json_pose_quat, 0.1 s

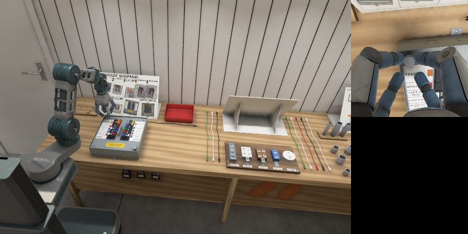R 567 -142 910, 0 0 -100, -78 -63 0, 33, tips 0 -26 158, 27 0 158, 0 26 158, -27 0 158. Base. Camera -635 -696 1939, 76 6 -65, 9 -100 1
{"arm": {"position": [0.567, -0.142, 0.910], "rotation": [0.002, -0.902, 0.431, 0.000], "gripper": 0.033, "thumb": [0.000, -0.026, 0.158], "index": [0.027, 0.000, 0.158], "middle": [0.000, 0.026, 0.158], "ring": [-0.027, 0.000, 0.158]}, "base": [0.000, 0.000, 0.000]}

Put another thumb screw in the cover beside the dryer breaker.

{"arm": {"position": [0.568, -0.142, 0.909], "rotation": [0.002, -0.902, 0.432, 0.000], "index": [0.026, 0.000, 0.158], "ring": [-0.026, 0.000, 0.157]}}
